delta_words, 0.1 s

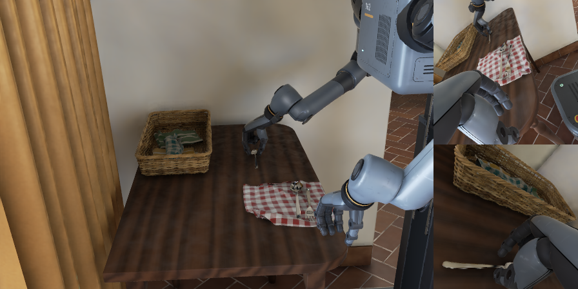R 103 618 1358, 0 100 0, -89 0 46, 8, tips 17 29 123, 25 63 125, 6 44 75, -13 40 67. L 254 575 807, 1 100 1, 33 0 -94, 29, tips 17 -24 123, 26 -70 125, 6 -70 124, -15 -70 121. Base. Camera 648, -2 40 92, 100 4 0

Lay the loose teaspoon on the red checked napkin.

R down 7 open 1t500500500i499500500m500500500r500500499 L close 1t500500500i500500500m500500500r500500500 B500500500
